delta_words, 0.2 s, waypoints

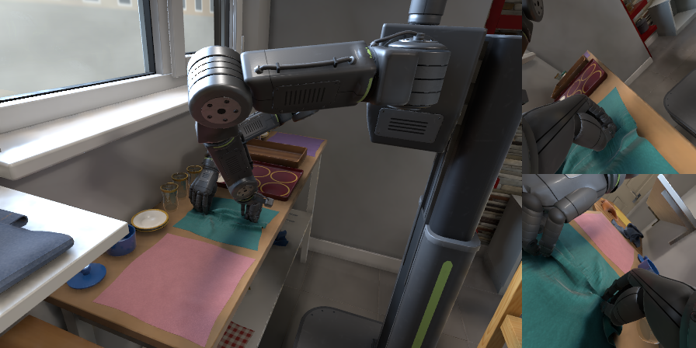R -137 502 799, -6 100 -1, -34 -3 -94, 0, tips 15 39 101, 18 50 105, 3 45 104, -11 43 103, -23 44 92. L 4 503 750, -4 100 3, -34 1 -94, 0, tips 13 -42 100, 16 -46 104, 4 -45 103, -11 -43 102, -23 -45 92. Base. Camera 514, 2 43 90, 100 -5 0

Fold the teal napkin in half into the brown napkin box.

R right 1 away 2 tipaway 0 open 1t500512494i499487495m501497498r500500500l500500500 L left 2 up 2 near 2 tipaway 0t502492496i500511496m500503499r500501500l500501500
